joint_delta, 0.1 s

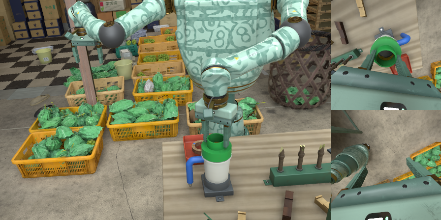R joints 80 15 89 119 56 125 3, 155 -580 276, 0 0 -100, 0 -100 0, 110. L joints 83 8 -94 56 113 -96 62, 553 57 182, -1 0 -100, -28 -96 0, 54. Torso joints 426. Base. Camera 1340 195 706, -83 -31 -46, -30 95 -8

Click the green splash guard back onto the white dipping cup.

R498497499497500501505500 L485491500478485515483490 B500500500
